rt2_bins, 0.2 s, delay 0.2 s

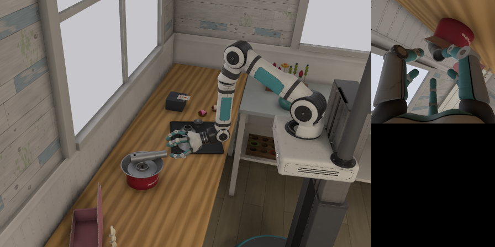R 616 -109 930, 92 22 -32, -10 93 35, 72, tips 0 -44 147, 41 -14 147, 26 35 147, -26 36 147, -42 -14 147. Base. Camera 418 1352 2004, 8 -84 -53, -99 -12 5

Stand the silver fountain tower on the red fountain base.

0 127 128 122 129 127 126 139 128 128 128 128 128 128 128 128 128 128 128 128 128 128 128 128 128 128
